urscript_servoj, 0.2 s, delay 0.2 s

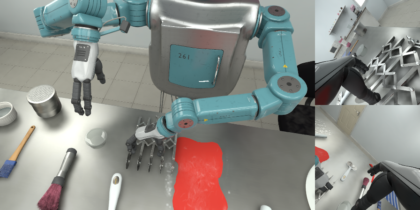R joints 102 55 -63 116 -106 98 -125, 485 -247 277, 0 0 -100, 100 0 0, 96, tips 15 -12 123, 21 106 124, 4 106 125. L joints 87 8 -93 82 81 -46 -19, 484 -113 33, 19 -1 -98, -1 100 -1, 72, tips 15 -5 125, 21 -92 125, 4 -92 124. Torso joints 312. Camera 854 -2 687, -66 -13 -74, -20 98 0
servoj([1.7742, 0.9653, -1.0916, 2.0231, -1.8508, 1.7036, -2.1794]) # right
rq_move(0) # right
set_thumb([0.015, -0.012, 0.123]) # right
set_index([0.021, 0.106, 0.124]) # right
set_middle([0.004, 0.106, 0.125]) # right
servoj([1.5181, 0.1312, -1.6188, 1.4264, 1.4172, -0.7995, -0.3232]) # left
rq_move(63) # left
set_thumb([0.015, -0.005, 0.125]) # left
set_index([0.021, -0.092, 0.125]) # left
set_middle([0.004, -0.092, 0.124]) # left
set_torso([0.312])

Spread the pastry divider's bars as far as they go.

servoj([1.7736, 0.9665, -1.0912, 2.0196, -1.8505, 1.7017, -2.1832]) # right
servoj([1.5098, 0.1153, -1.6239, 1.4066, 1.4139, -0.7982, -0.3264]) # left
rq_move(0) # left
set_thumb([0.016, 0.017, 0.120]) # left
set_index([0.022, -0.106, 0.122]) # left
set_middle([0.004, -0.105, 0.124]) # left
